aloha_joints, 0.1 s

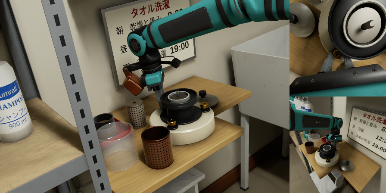R joints -6 17 91 -5 79 -35, 788 62 72, -10 -9 -99, -68 73 0, 31. Camera 59 667 518, 74 -54 -40, -64 -75 -16
[-0.110, 0.290, 1.582, -0.084, 1.377, -0.618, 0.28]

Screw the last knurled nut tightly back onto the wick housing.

[-0.106, 0.293, 1.575, -0.072, 1.388, -0.522, 0.15]
